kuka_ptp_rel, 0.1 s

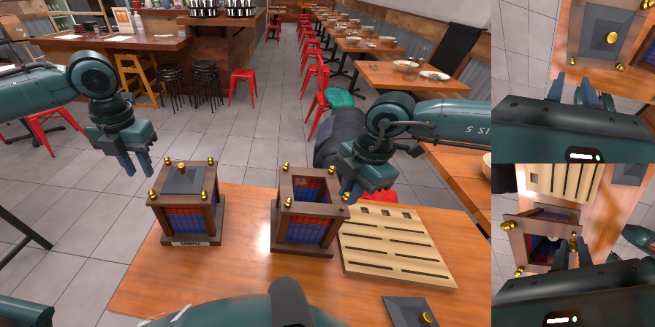R joints 105 40 -109 104 -81 79 -55, 452 -170 265, 0 -1 -100, -90 -44 1, 17. L joints 97 69 -89 115 96 -96 51, 398 307 318, 0 0 -100, 7 -100 0, 32. Torso joints 460. Base. Camera 112 14 635, 74 13 -66, 17 -99 0

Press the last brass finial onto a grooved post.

R: PTP_REL {A1 -0.46, A2 0.07, A3 -0.21, A4 0.08, A5 -0.48, A6 -0.42, A7 0.07}
R: GRIP(0.0)
